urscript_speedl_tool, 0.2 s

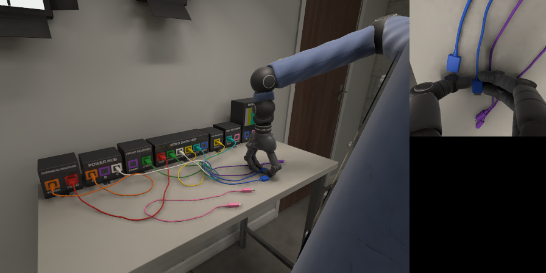R 226 420 782, 7 100 6, -58 -1 81, 16, tips 0 -23 158, 15 10 159, -15 21 160. Base. Camera 423, 0 33 95, 100 0 0

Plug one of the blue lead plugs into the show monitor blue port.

speedl(in_tool([0.000, 0.000, 0.000, 0.00, 0.00, 0.00]), a=5)
rq_move(229)
set_thumb([0.000, 0.000, 0.000])
set_index([0.000, -0.009, 0.000])
set_middle([0.000, 0.000, 0.000])
set_base([0.000, 0.000, 0.00])
